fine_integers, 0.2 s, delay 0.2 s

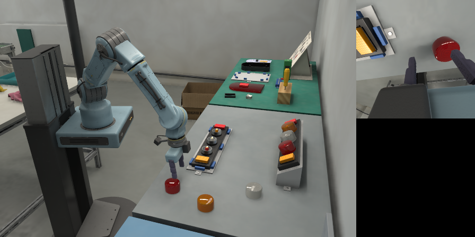R 489 -333 66, 11 -3 -99, -26 -97 0, 66. Base. Camera 595 -1314 719, -10 90 -42, 100 9 -4
48936,-33329,6635,30985,-4048,1755,6564,0,0,0

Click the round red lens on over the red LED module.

46948,-36979,6141,31127,-4074,175,6563,-4,-15,-2
